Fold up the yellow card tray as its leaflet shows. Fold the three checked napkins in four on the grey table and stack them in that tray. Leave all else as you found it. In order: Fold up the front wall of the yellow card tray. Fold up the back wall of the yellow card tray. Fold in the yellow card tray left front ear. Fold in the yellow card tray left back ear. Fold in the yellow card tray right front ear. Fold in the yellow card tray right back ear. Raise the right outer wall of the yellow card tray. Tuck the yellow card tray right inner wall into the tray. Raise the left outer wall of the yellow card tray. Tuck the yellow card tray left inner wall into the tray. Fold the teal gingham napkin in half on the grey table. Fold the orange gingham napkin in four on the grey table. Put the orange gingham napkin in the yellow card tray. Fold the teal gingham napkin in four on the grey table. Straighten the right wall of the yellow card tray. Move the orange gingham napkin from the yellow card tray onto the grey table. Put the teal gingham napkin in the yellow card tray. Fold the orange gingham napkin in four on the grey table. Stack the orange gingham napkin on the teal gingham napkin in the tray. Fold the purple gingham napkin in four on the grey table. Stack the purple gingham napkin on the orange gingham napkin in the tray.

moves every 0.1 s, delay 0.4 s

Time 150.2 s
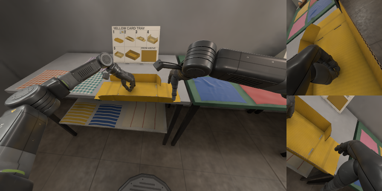C545 R528577334500600500506500600096t515488623i521605624m504606625r488607622l472603603e599535278 L470602362501600501400501491000t514458623i521450625m504451624r488449622l473447609e402560301 E506536

hold
R500499494
R500499487
R500499478
R500500473
R500500468
R500500466
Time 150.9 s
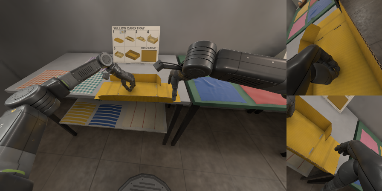C545 R528577334500600500506500600096t515488623i521605624m504606625r488607622l472603603e599536278 L470602362501600501400501491000t514458623i521450625m504451624r488449622l473447609e402560300 E506536

R500506467e506496493
R501513471e506500494
R500523480
R500529490
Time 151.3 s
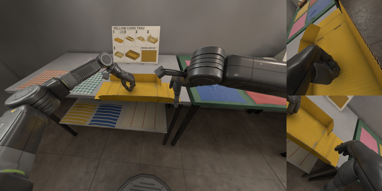C545 R528577325500600500506500600096t515488623i521605624m504606625r488607622l472603603e602535275 L470602362501600501400501491000t514458623i521450625m504451624r488449622l473447609e402560300 E506536

R500533497
R500530499 L499515498
R500525500
R500518501
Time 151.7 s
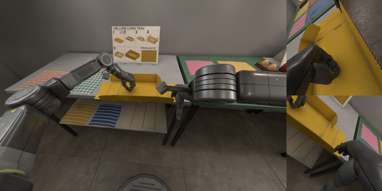C545 R528582312500600500506500600096t515488623i521605624m504606625r488607622l472603603e605536273 L470602363501600501400501491000t514458623i521450625m504451624r488449622l473447609e402560301 E506536

R500510501
hold
hold
hold
